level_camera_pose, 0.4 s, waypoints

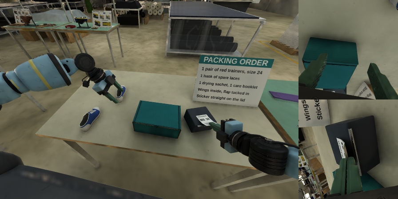R 291 436 270, -13 58 80, 10 82 -57, 0. L -161 384 417, 48 88 3, 19 -14 97, 69. Base. Camera 544, 0 71 71, 100 0 0
R573609317487558580510582443000 L460596354548588503519486597069 B500500500

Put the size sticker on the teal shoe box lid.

R571599314487557581510582444000
